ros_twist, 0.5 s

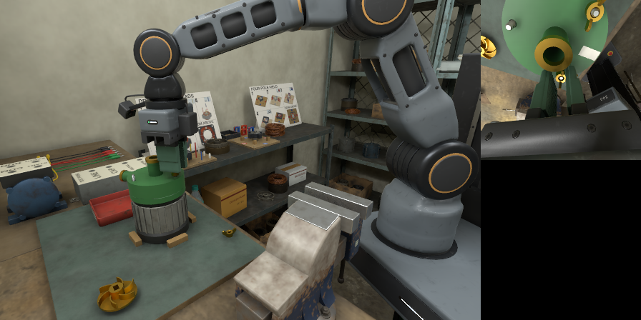R 532 -117 1085, 0 0 -100, -54 -84 0, 15. Base. Camera 546 368 1259, -26 -90 -34, -96 29 -2

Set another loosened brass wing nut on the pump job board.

twist: {linear: {x: 0.000, y: 0.002, z: 0.014}, angular: {x: 0.00, y: -0.01, z: -2.17}}
gripper: {position: 0.015}
cmd_vel: {linear: {x: 0.000, y: 0.000}, angular: {z: 0.000}}
